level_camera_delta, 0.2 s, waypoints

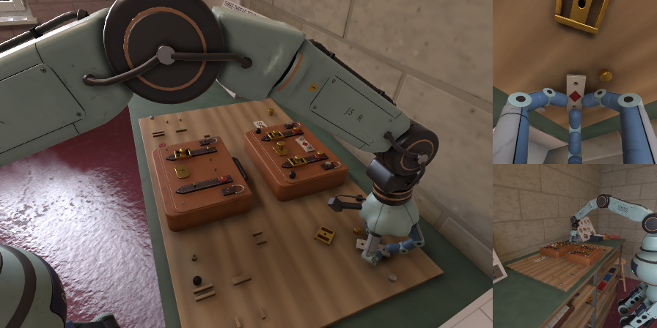R 281 483 336, 19 98 -6, 72 -10 69, 18, tips 0 -19 132, 15 10 132, -12 7 130. Base. Camera 503, 2 63 78, 100 -3 0

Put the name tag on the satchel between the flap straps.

R500494500500500500485t500503499i498495498m500500500 B500500500
